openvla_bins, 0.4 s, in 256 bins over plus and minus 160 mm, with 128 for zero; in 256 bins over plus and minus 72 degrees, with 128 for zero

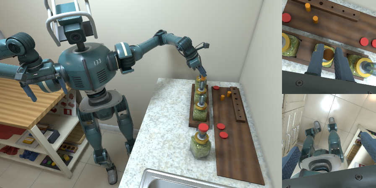R -366 1 661, 11 78 61, -95 26 -16, 110. L 355 -117 928, 63 67 39, -19 62 -76, 20. Base. Camera 761, -11 -78 -61

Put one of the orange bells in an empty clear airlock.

128 128 128 128 128 128 255 130 145 141 128 128 128 23 128 128 128
